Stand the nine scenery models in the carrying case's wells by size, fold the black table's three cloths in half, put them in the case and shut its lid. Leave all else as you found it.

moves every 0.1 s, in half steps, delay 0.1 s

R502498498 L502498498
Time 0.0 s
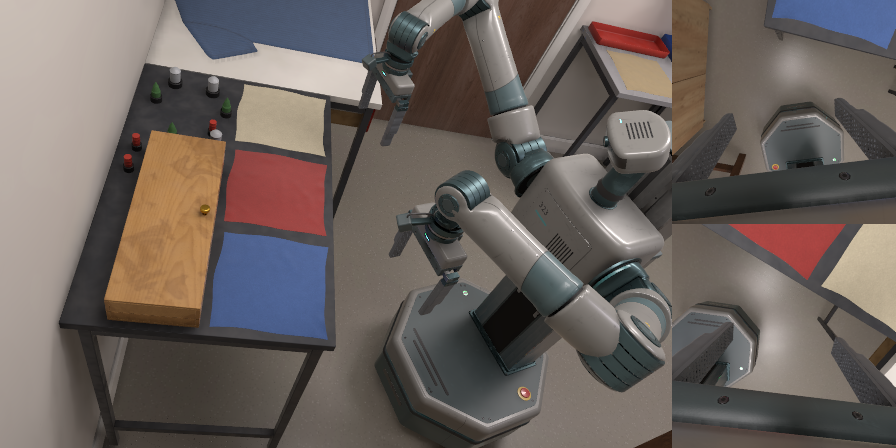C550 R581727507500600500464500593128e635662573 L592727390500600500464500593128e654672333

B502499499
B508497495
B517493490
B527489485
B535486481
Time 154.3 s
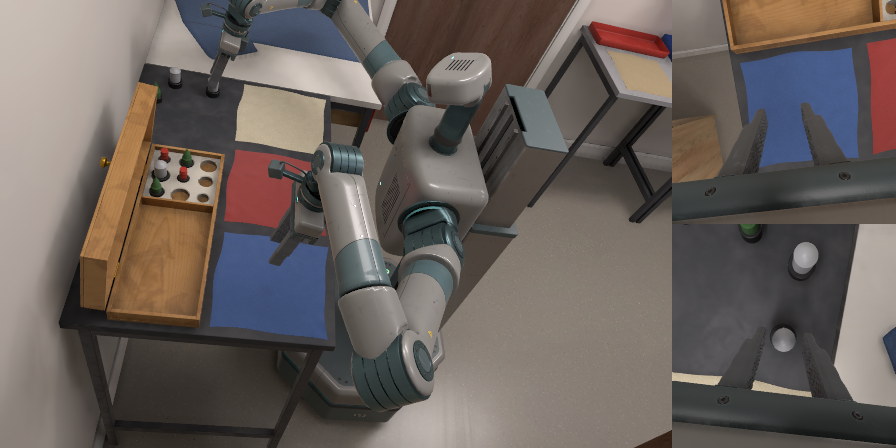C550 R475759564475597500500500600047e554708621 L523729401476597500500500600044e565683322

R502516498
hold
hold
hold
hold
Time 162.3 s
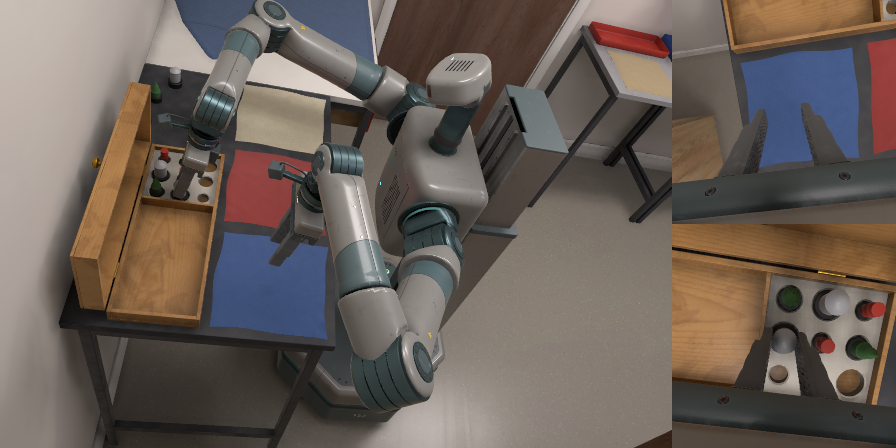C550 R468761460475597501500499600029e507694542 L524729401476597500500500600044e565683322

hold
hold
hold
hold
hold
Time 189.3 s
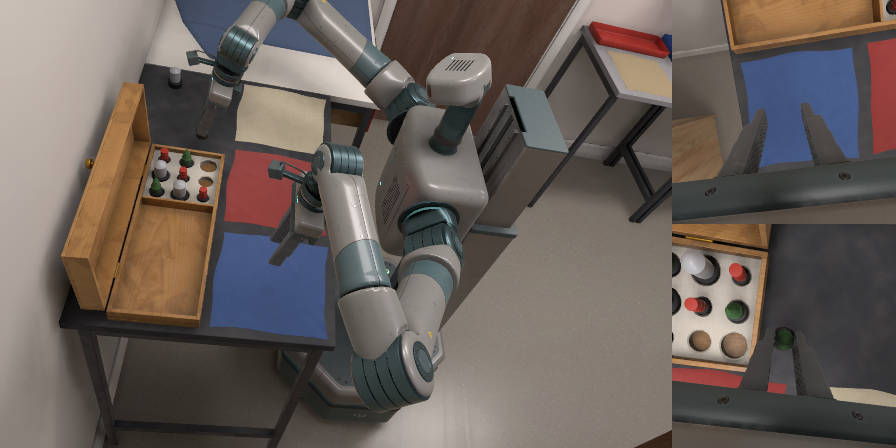C550 R476753505475597500500500600023e522693584 L523729401476597500500500600044e565683322

R524498413
R515498411e467484422
R508498416e471486422
R504498421e475488425
R503504429e477496434
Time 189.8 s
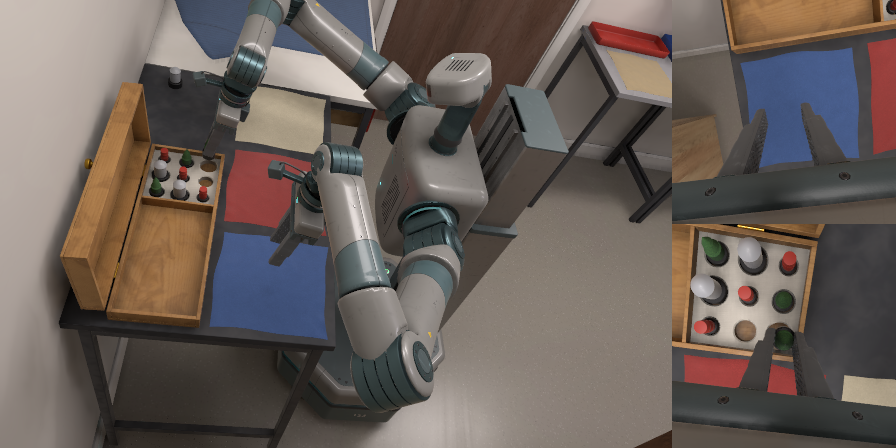C550 R481753487475597500500500600023e516690570 L523729401476597500500500600044e565683322

R503512439
R504522454
R503530468
R502534482
R502534490
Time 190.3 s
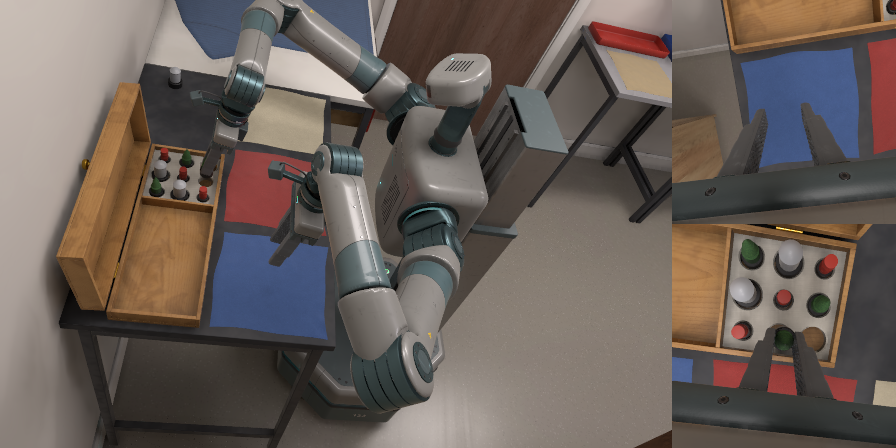C550 R482756475475597500500500600023e512690559 L523729401476597500500500600044e565684322

R503532496
R502526500
R502520502
R502516502
hold
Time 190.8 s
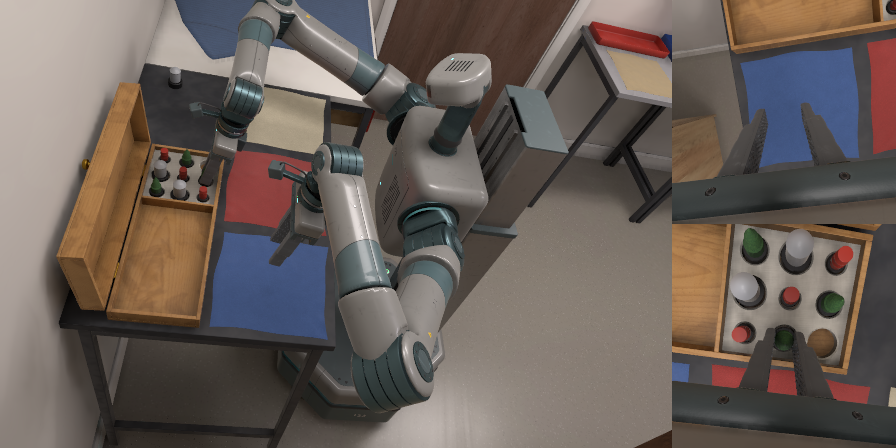C550 R482763474475597500500500600023e510694558 L524729401476597500500500600044e565684322

hold
hold
hold
hold
hold
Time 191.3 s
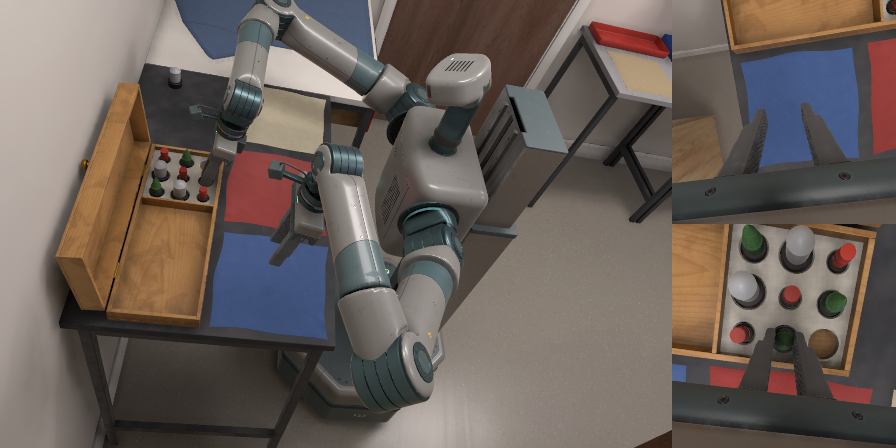C550 R482764474475597500500500600023e510694558 L523729401476597500500500600044e565684322

hold
hold
hold
hold
hold
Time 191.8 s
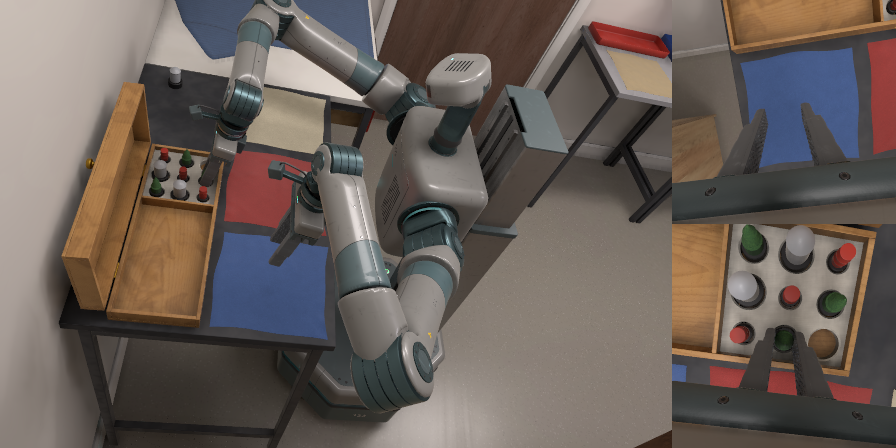C550 R482764474475597500500500600023e510694558 L523729401476597500500500600044e565684322

hold
hold
R502498500500500500510
R502498500500500500507
hold
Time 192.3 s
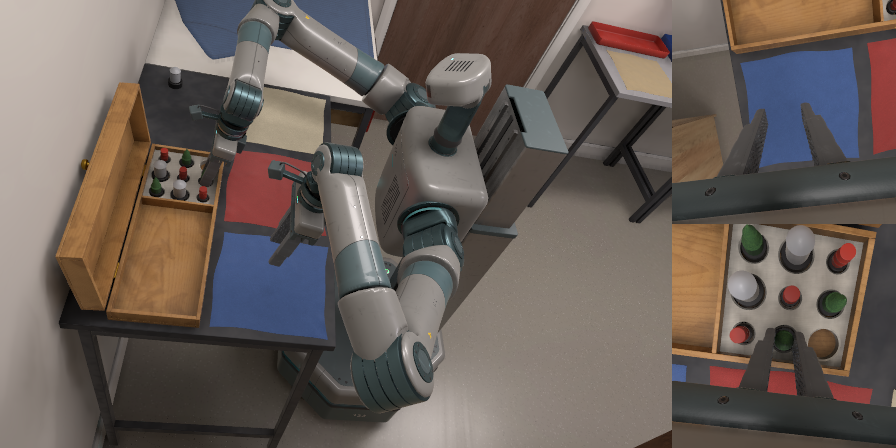C550 R482764474475597500500500600031e510694558 L523729401476597500500500600044e565684322

hold
hold
hold
hold
hold
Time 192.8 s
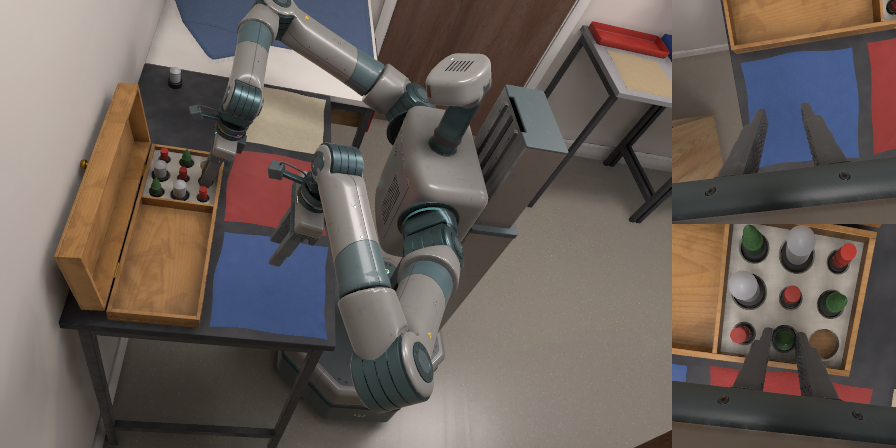C550 R482764474475597500500500600030e510694558 L523729401476597500500500600044e565684322

hold
hold
hold
hold
R504490503
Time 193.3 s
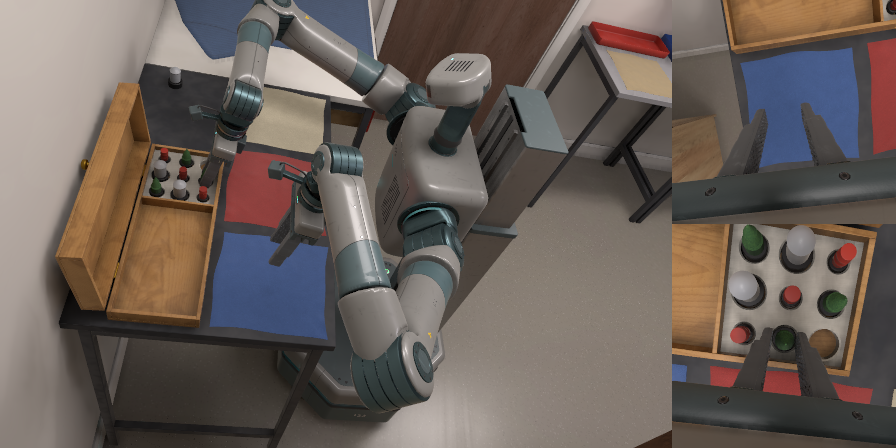C550 R482764474475597500500500600030e510694558 L523729401476597500500500600044e565684322

R506480501
R510462502
R513446505
R515432515
R512430531500500500508
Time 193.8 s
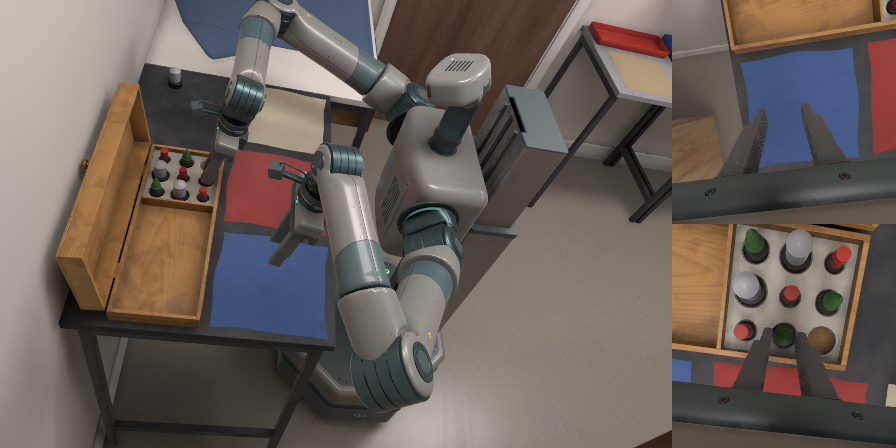C550 R483759474475597500500500600030e511692558 L523729401476597500500500600044e565684322

R505446562
R495468591500500500506e532492580
R489486610
R485494618500500500504
R482498617
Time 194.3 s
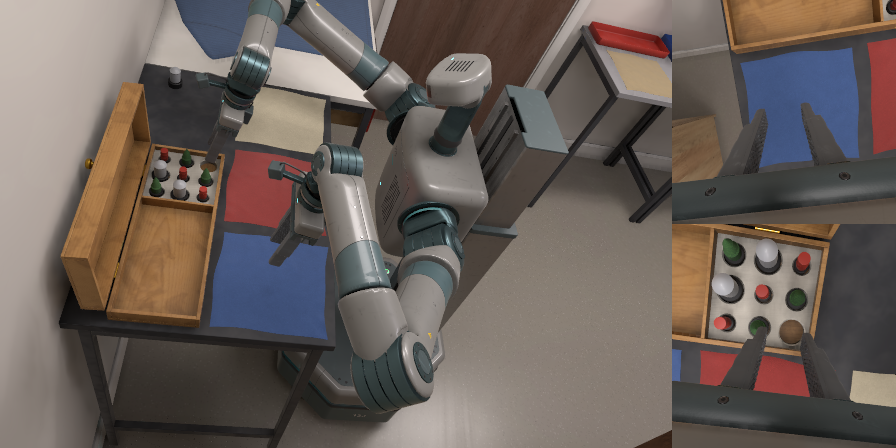C550 R483750486475597500500500600044e516688570 L523729401476597500500500600044e565683322

R473498617
R464500613
R458500612e540524574
R452500611e539522567
R450500610e538522561
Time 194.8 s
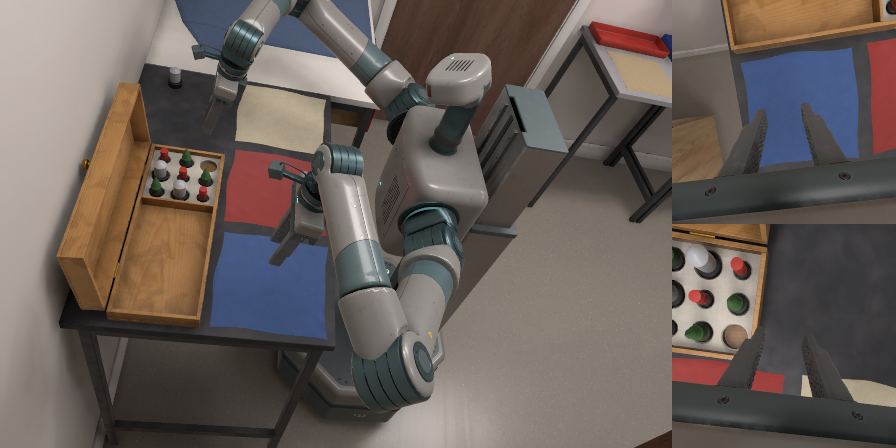C550 R477750509475597500499500600048e525693588 L523729401476597500500500600044e565684322

R450500610e535526556
R451500608e532524550
R451498608e531522545
R451498608e529520539
R451498608e526520534
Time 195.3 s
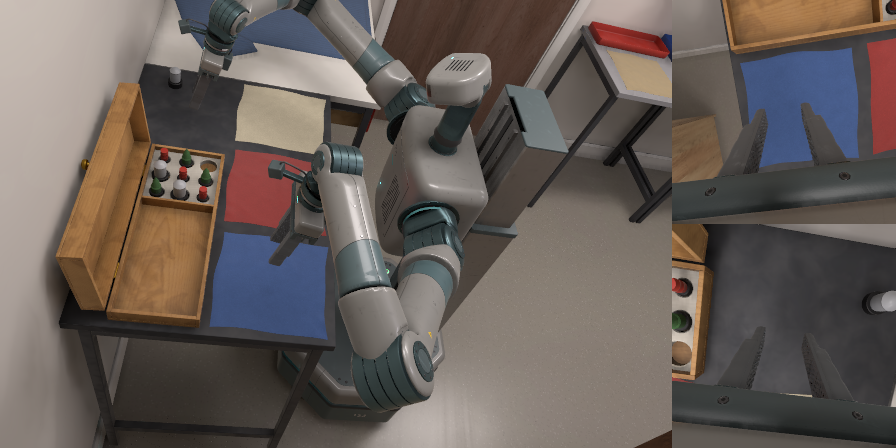C550 R466750531476597500500500600048e532698600 L523729401476597500500500600044e565683322

R451500608e526518532
R454500603
R457500597
R462500584
R466502573
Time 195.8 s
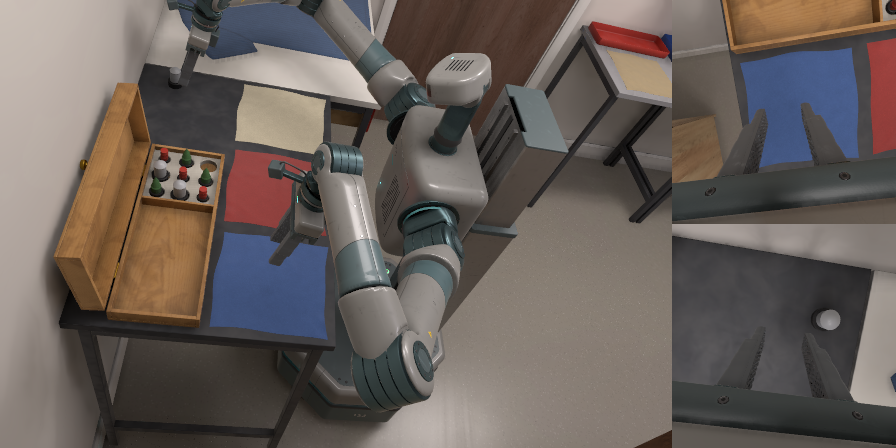C550 R456750553476597499499500600048e537701606 L523729401476597500500500600044e565684322

R474508558
R480514545
R487518532
R491516523
R495510513
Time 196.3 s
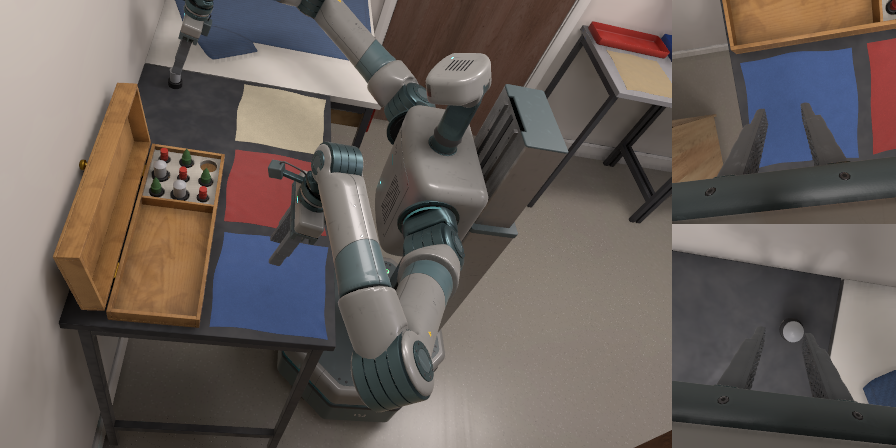C550 R451752564475597500500500600048e539704608 L523729401476597500500500600044e565684322

R499504506
hold
hold
R502508498
R502518498
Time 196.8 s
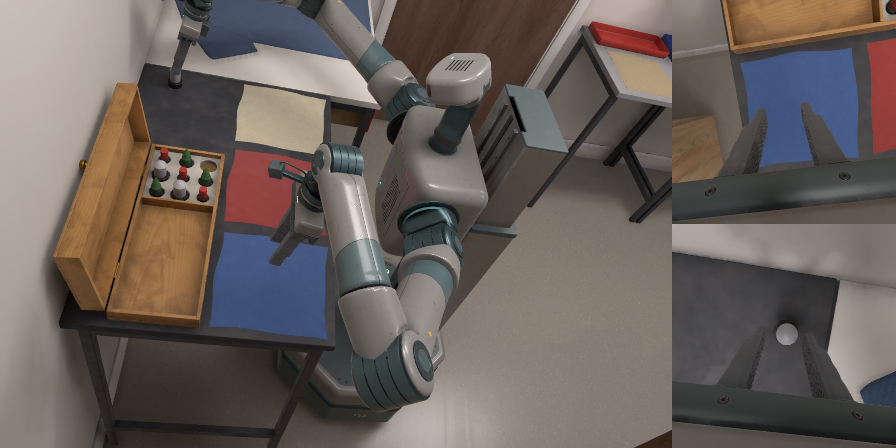C550 R450754566475597500500500600048e539705609 L523729401476597500500500600044e565683322

R500528498
R500532500
R500532498
R502530498
R502522498
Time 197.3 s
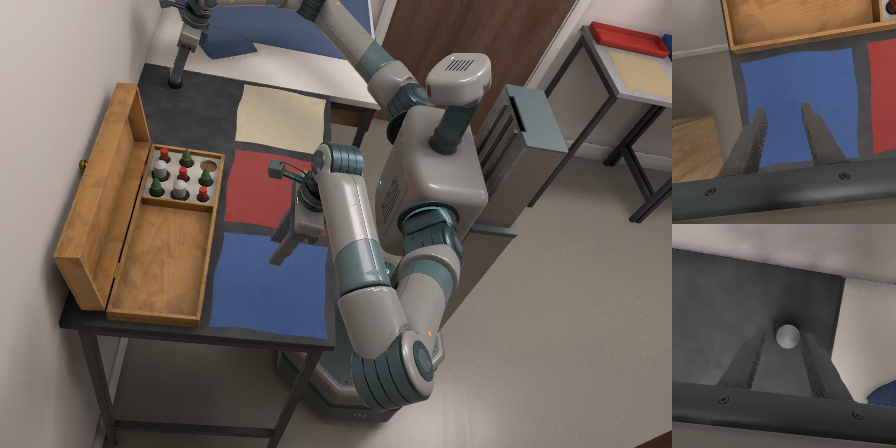C550 R450760566475597500500500600048e539707609 L523729401476597500500500600044e565683322

R502514500
R502508500
hold
hold
hold
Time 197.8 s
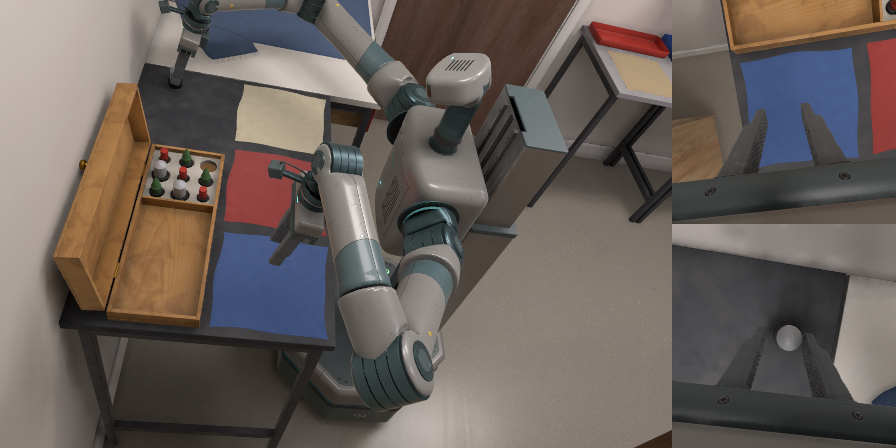C550 R450763566475597500500500600048e539709610 L523729401476597500500500600044e565683322

hold
R502498498500500500496
hold
R502498498500500500496
hold
R500498500500500500496
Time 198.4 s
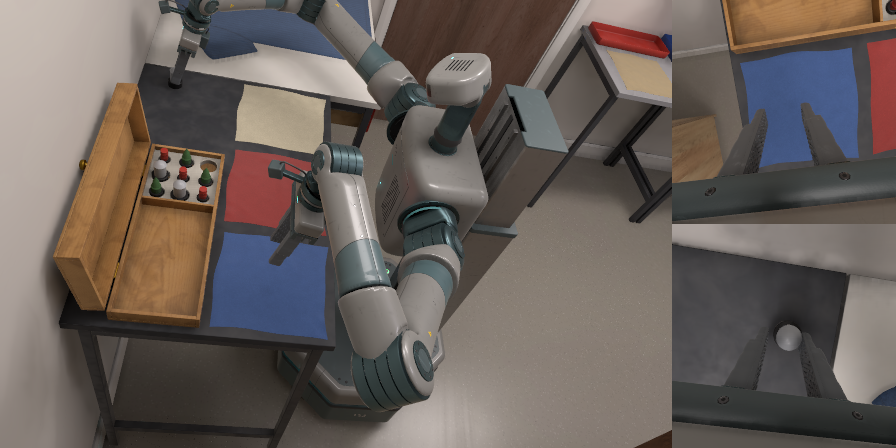C550 R450763566475597500500500600040e539709610 L523729401476597500500500600044e565683322

hold
R500498500500500500496
hold
R502496498500500500496
hold
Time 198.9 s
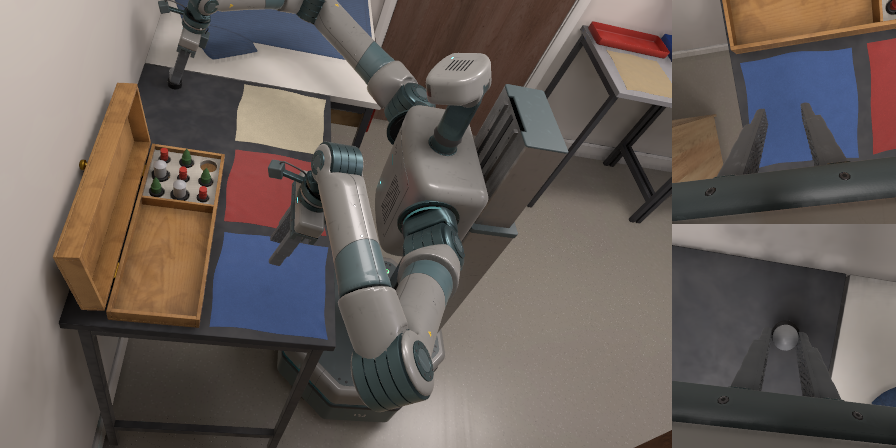C550 R450763566475597500500500600030e539709610 L523729401476597500500500600044e565683322

R502496498500500500496
R502498500
R502498500
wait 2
R502488500
R502476500
R502458498
R505444495500500502500
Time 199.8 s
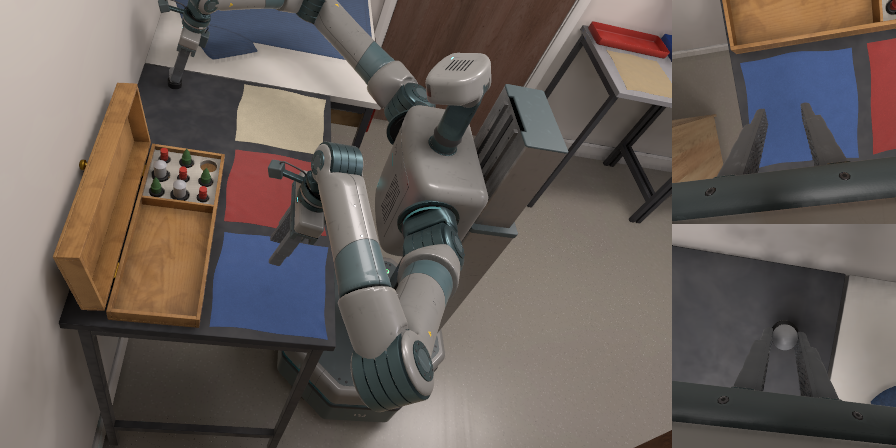C550 R450761566476597500500500600029e538708609 L523729401476597500500500600044e565683322

R513434476e498466489
R524434454
R536452426
R545474405
R551490394
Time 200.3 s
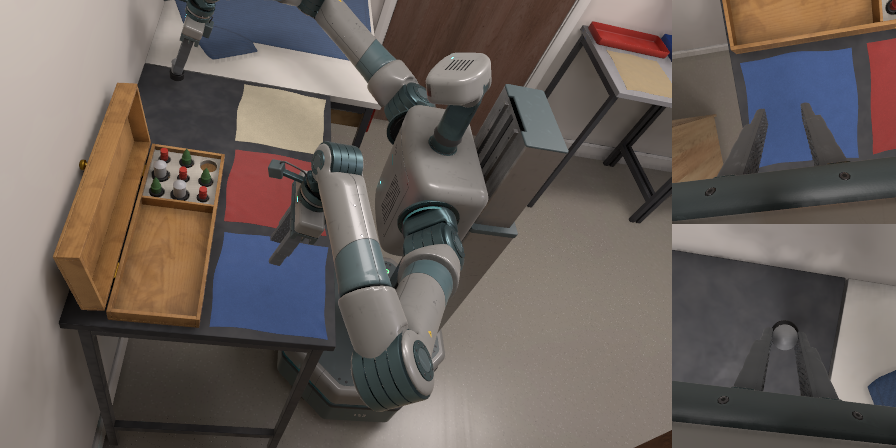C550 R453750560474597500500500600030e538702608 L524729401476597500500500600044e565683322

R552496388
R555496387e473480466
R555496387e469480461
R555498387e468478457
R555498387e465480452
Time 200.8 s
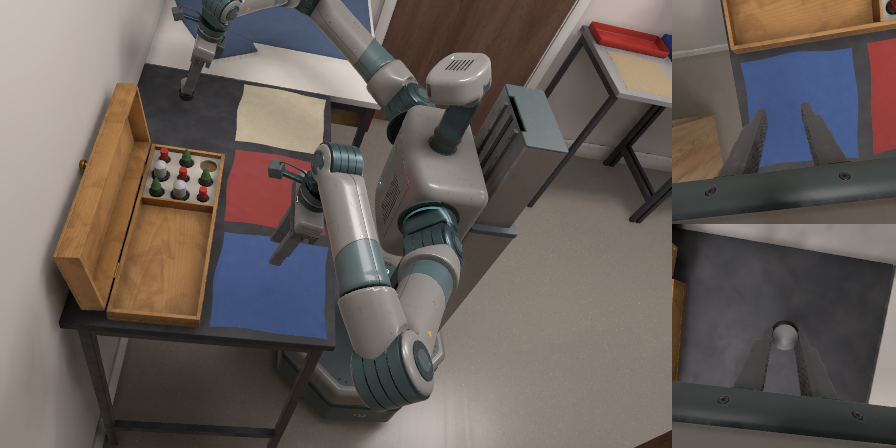C550 R463749538474597500500500600029e534699602 L523729401476597500500500600044e565683322

R552498390e464478447
R551498392
R550498396
R550498400
R544498407
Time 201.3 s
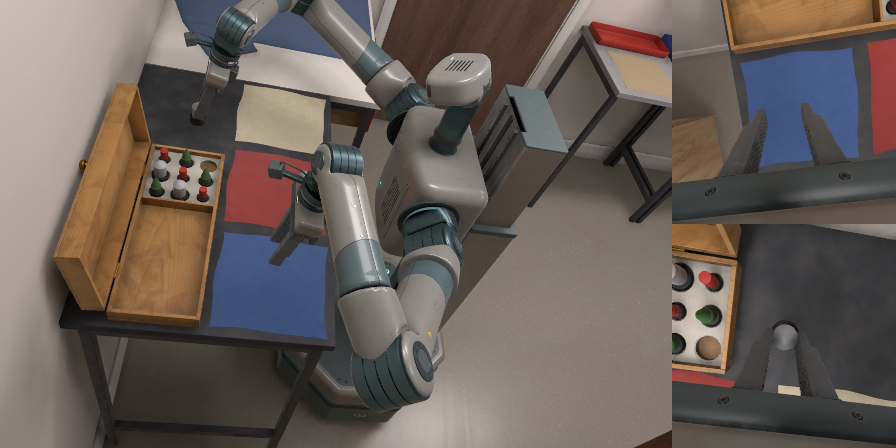C550 R473749515474597500500500600029e527694591 L523729401476597500500500600044e565684322

R537498412
R529498418e470482439
R522498423e472482439
R517504430
R513512439498500500500
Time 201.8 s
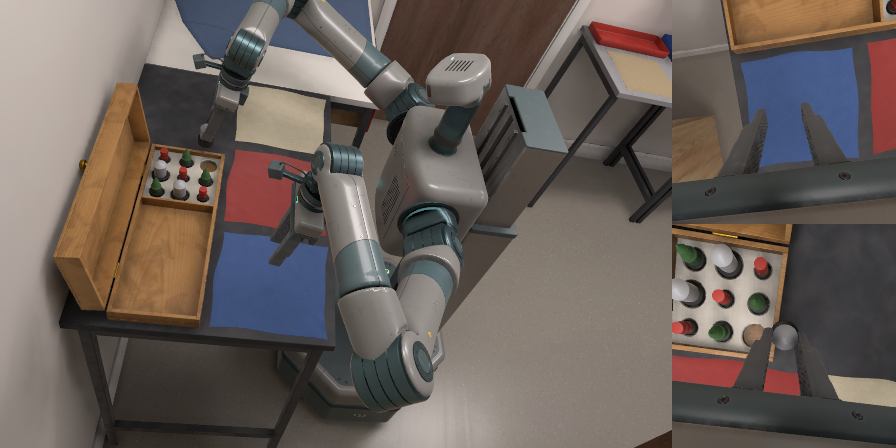C550 R480749496475597500500500600029e519689576 L523729401476597500500500600044e565683322

R510524453
R507532469
R504536482
R504536493
R503532496
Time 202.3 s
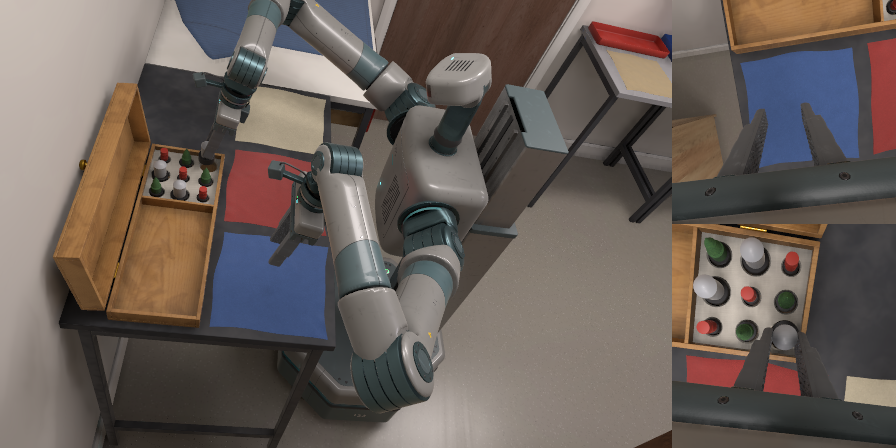C550 R481754488475597500500500600029e516691571 L523729401476597500500500600044e565683322

R502528500
R502520500
R502518500
R500518502
R500514500
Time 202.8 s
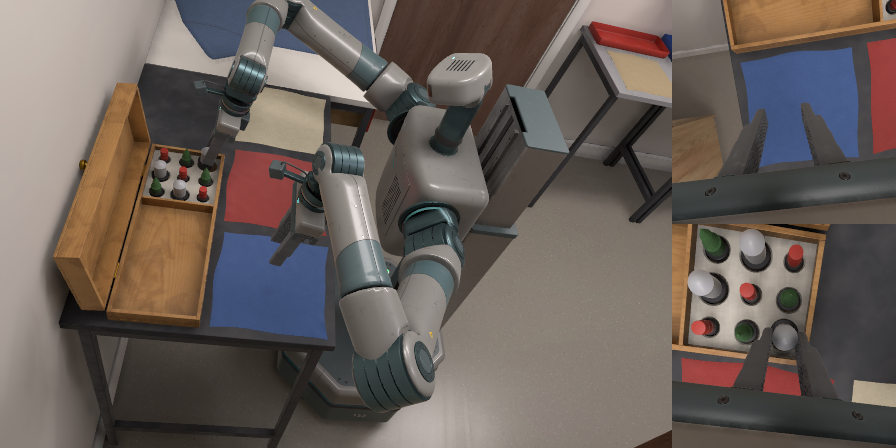C550 R482758487474597500500501600030e515694571 L524729401475597500500500600044e565683322

hold
hold
R500502500
R500496500
R500492500
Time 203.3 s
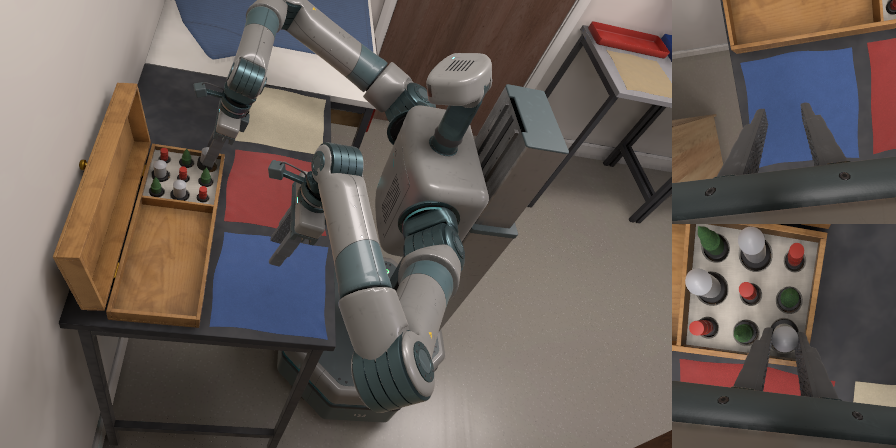C550 R482759487474597500500501600029e515694571 L524729401476597500500500600044e565684322

R502488500
R506488501501500496500
R510490502500500492500
R512494502501500488500
R510498502499500485500
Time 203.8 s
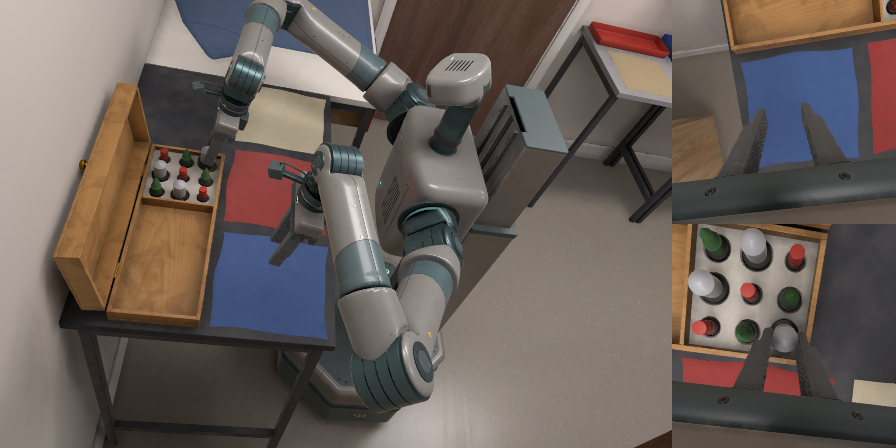C550 R482758487477597500500500600029e515694570 L524729401476597500500500600044e565683322

R508498502
hold
hold
hold
R504500503
R505504505
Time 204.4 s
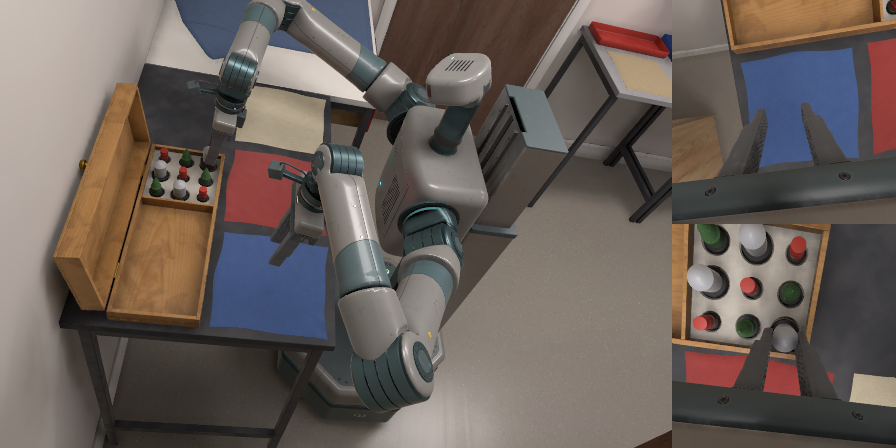C550 R483758487483599499500501600029e514694570 L523729401476597500500500600044e565683322

R505506505
R503508505
R504510503
R502512502
R502514500e498502498
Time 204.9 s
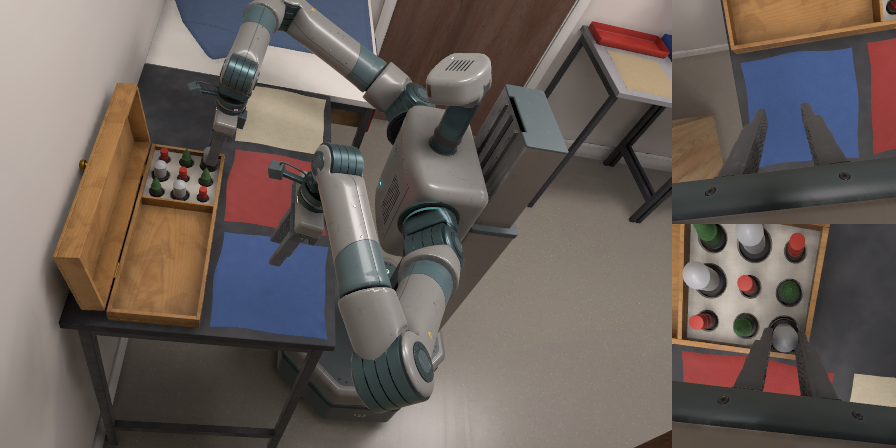C550 R483759488483599499500501600029e514695571 L523729401476597500500500600044e565683322

R502512500e498502498
R504510501
R504506501
R502504502
hold
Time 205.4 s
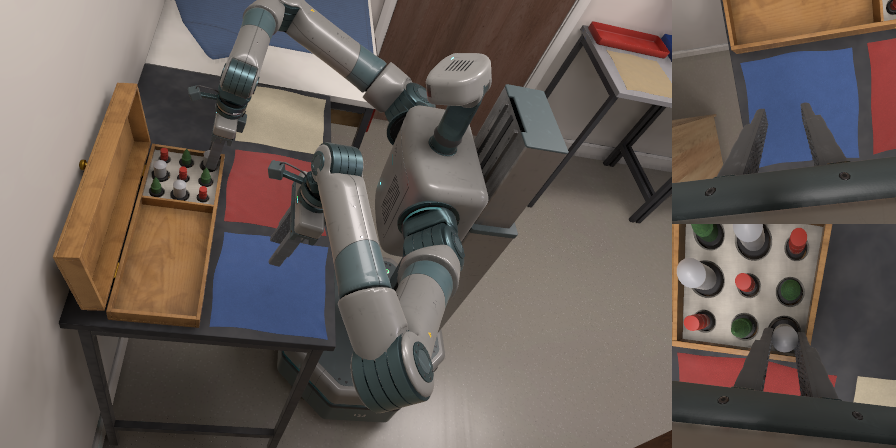C550 R484762488483599499500501600029e514696571 L523729401476597500500500600044e565683322

hold
hold
R502498500500500500510
R502498500500500500504
hold
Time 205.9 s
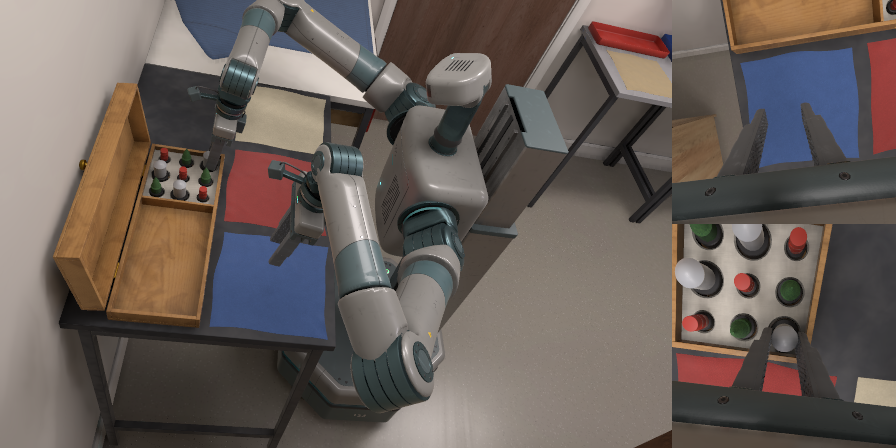C550 R483762487483599499500501600036e514696571 L523729401476597500500500600044e565683322

hold
hold
hold
R504492501 L502500500500498500500
R504482501 L502500498500494500500
R508466500 L503502496502488498500
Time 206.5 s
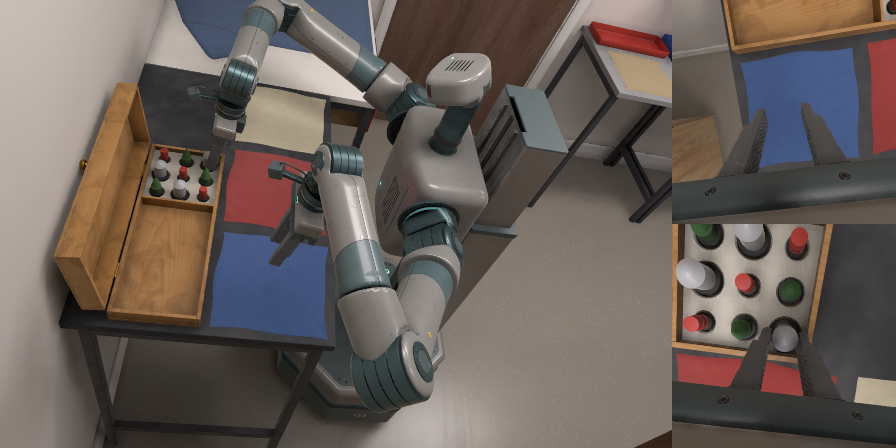C550 R483762488483599499500501600033e514696571 L523729401476597500500500600044e565683322

R510450500500500500503 L503504495502484498500
R515432499500502500500 L504508491502478498500
R522422494500506500505 L505510487503472496500
R534434483500516498500 L505512485503466496500
R547452469501526496503 L506514483505464495503
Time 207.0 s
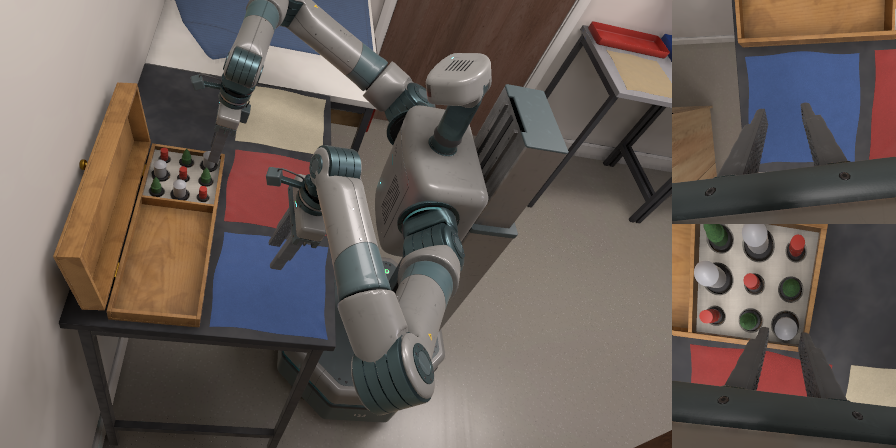C550 R486751487483599500502501600039e516688569 L524731399477597498485498599044e565684322

R556470459499536494500 L506516483505462495500
R559478453499540494503e499460447 L506516483505462495503
R561480452500542492500 L506516483505462495500e507504497
R559482451500540492500 L507514485505462497500
R555488452497540493500 L507514485505462497500
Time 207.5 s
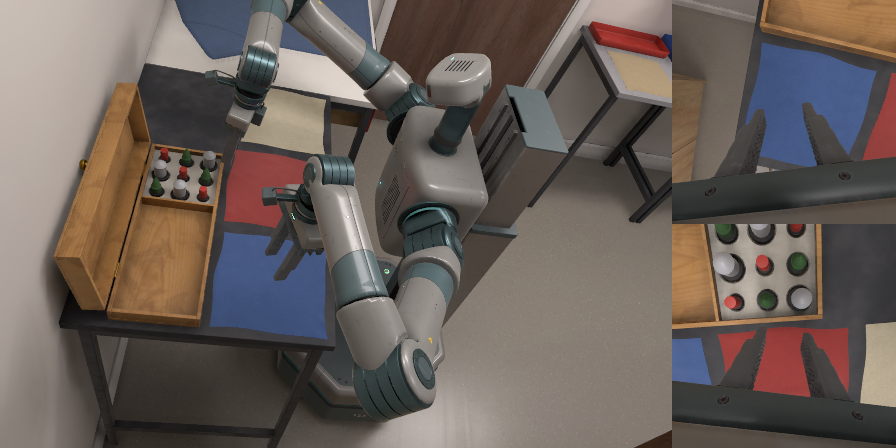C550 R497745478488599503527500596045e516680559 L524734395482598496460496591048e567686320

R548494455497542495500 L505514485505462497500
R544502456496542497500 L505514485503462495500
R540506457496542497503 L506514483503460495503
R538508457496542497500 L506514483505460495500
R535510458496542497500 L506514483505460495500
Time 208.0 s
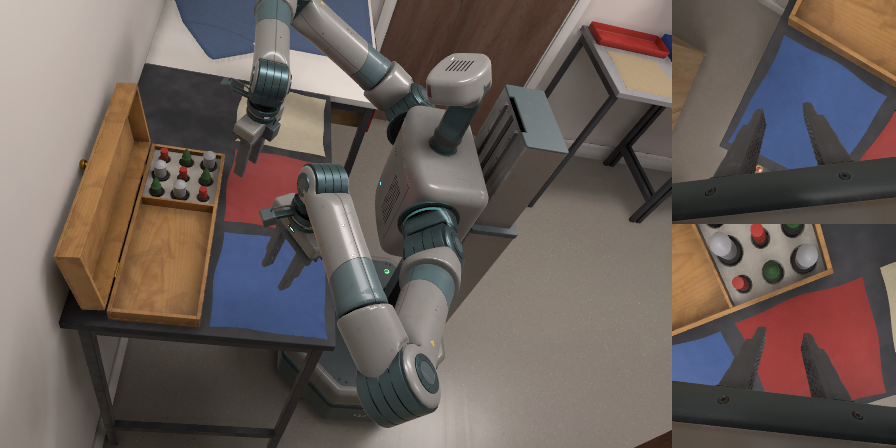C550 R506744468492600505553500585048e516676549 L525738391486599495436495577051e568688319

R535510458496542497500 L505514485505462495500e510510492
R535510458494542499503 L507514485505462495500e512508492
R535510458494542499500 L505514485505462497500
R535510458496540499500e505482458 L505514485505462497503
R536510456496540497500e506482454 L505514485503462496500
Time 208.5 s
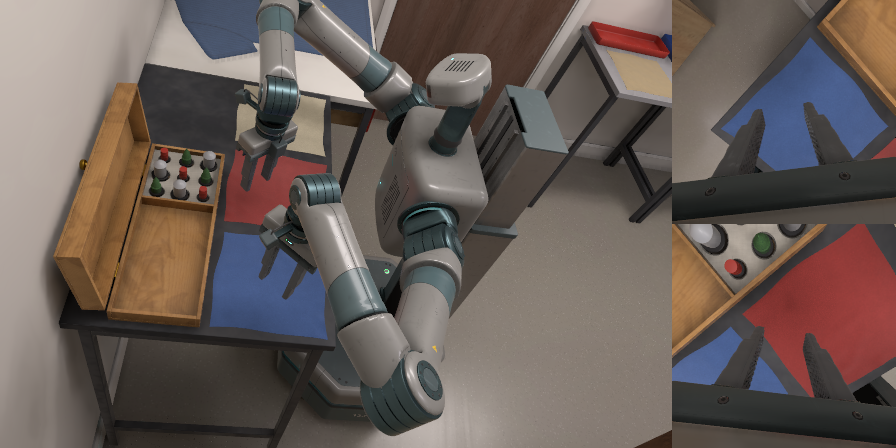C550 R513747460494600504576502565051e516673541 L526741388491599496418495556051e571690317

R536510456496542497500 L505514485503462495500
R535510458496542497500 L507514485503462495500
R535510458496542499503 L505514485505462495500
R535508458496542499500 L507514485505462495500
R536510456494542499500 L505514485505460495500
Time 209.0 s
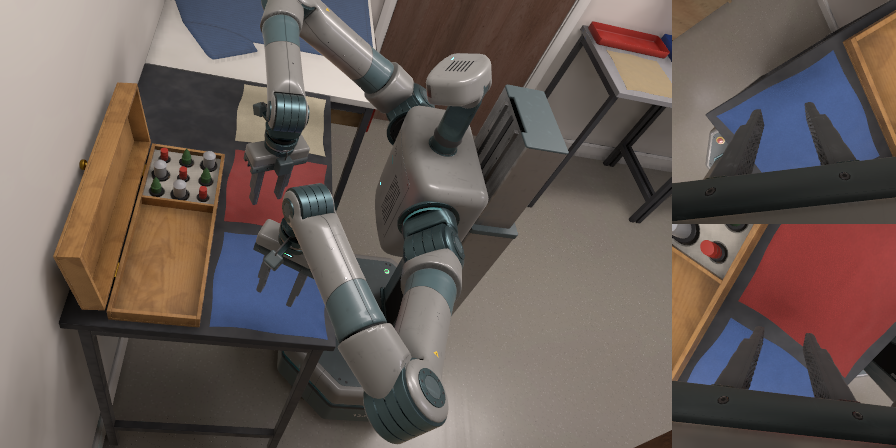C550 R519749452497600504590501543054e517670533 L527744385495600496406496535054e572693315

R536510456495542497500 L505514485505460495500
R533510458495540497500 L505516487505462497500
R533508460496538497500 L505520487503466496500
R530510463496536499503 L504526489503472496500
R525518470498530500500 L504538493502480498500e510518492
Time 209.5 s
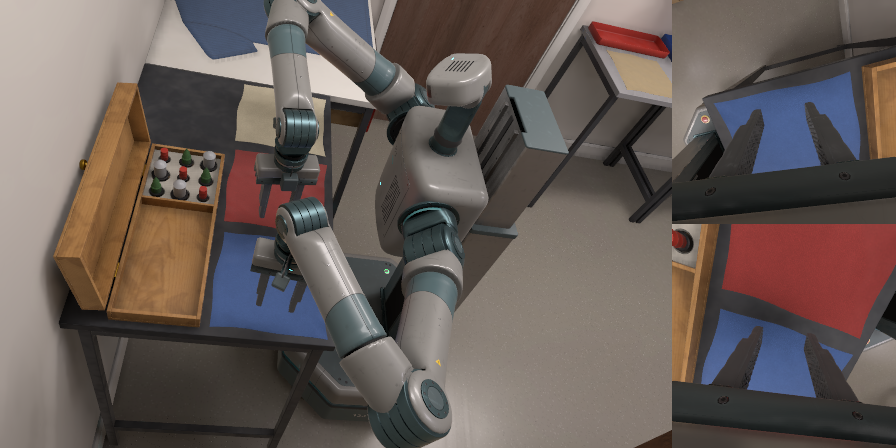C550 R526751442499600501599501515054e519667525 L528748381499600499400499508054e575697313

R519526479498522500500 L502548498
R511536488 L502552500
R507542495e493514486 L502548502
R502538500 L502538502
R504530503 L502528502
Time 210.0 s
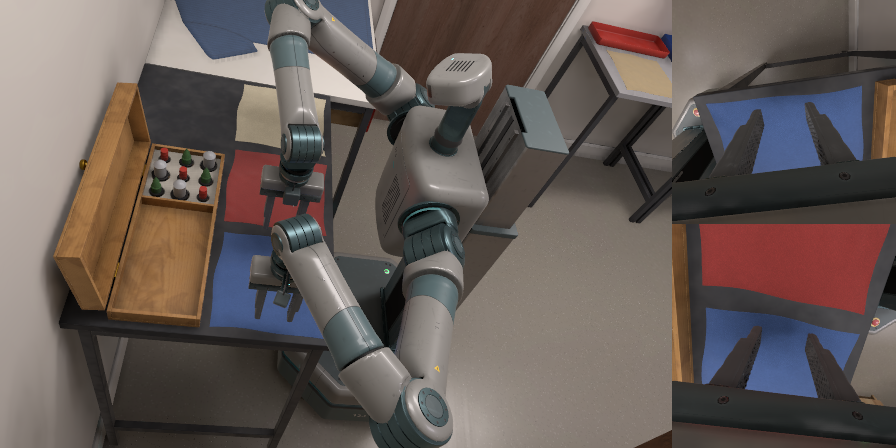C550 R529757438500600501600500500057e519667519 L528757380500600500400500499054e576701311

L504516503
R502508502
hold
hold
hold
